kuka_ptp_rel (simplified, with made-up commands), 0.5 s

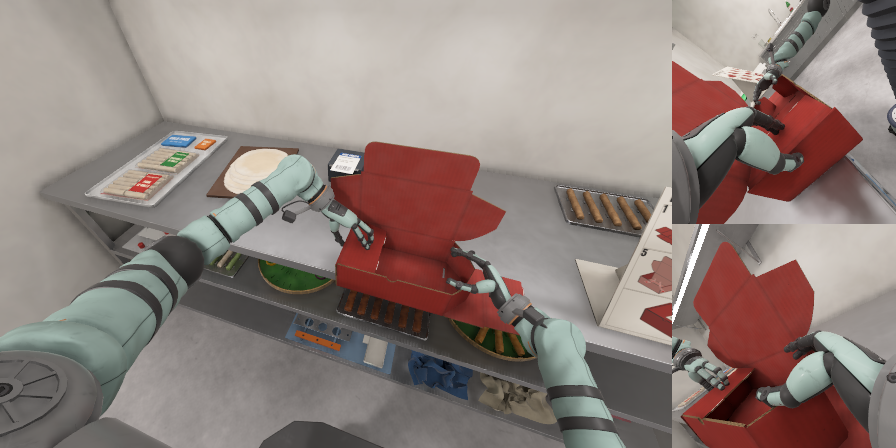R joints 18 16 -9 82 118 -47 5, 518 -88 945, 2 99 -11, 99 -1 15, 67, tips 19 9 104, 18 89 104, 0 88 100. L joints 50 38 -33 70 122 -92 -40, 529 152 941, 0 -15 -99, 0 99 -15, 49, tips 17 -25 105, 18 -86 105, 4 -87 104. Torso joints 308. Base. Head 19 41. Camera 102 29 1441, 67 24 -70, 32 -95 -2

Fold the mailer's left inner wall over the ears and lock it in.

R: PTP_REL {A1 0.06, A2 -0.02, A3 0.02, A4 -0.13, A5 0.05, A6 -0.04, A7 -0.05}
R: GRIP(67.7)
L: PTP_REL {A1 1.00, A2 -2.02, A3 -4.05, A4 -1.88, A5 -7.00, A6 1.03, A7 1.25}
L: GRIP(51.7)
L: SET_index({index_x 1.8, index_y -8.0, index_z -3.2})
